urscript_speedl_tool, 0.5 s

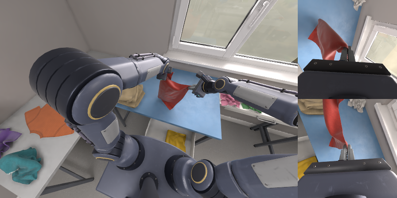R 264 481 410, -27 76 60, 56 -38 73, 2. L 105 418 485, 30 72 62, 17 -68 71, 2. Base. Camera 1555, 0 83 56, 100 0 0

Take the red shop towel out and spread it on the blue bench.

speedl(in_tool([-0.013, 0.050, -0.027, -0.34, -0.37, -0.34]), a=5) # right
rq_move(255) # right
speedl(in_tool([0.014, -0.019, 0.032, -0.24, -0.01, -0.13]), a=5) # left
rq_move(255) # left
set_base([0.000, 0.000, 0.000])
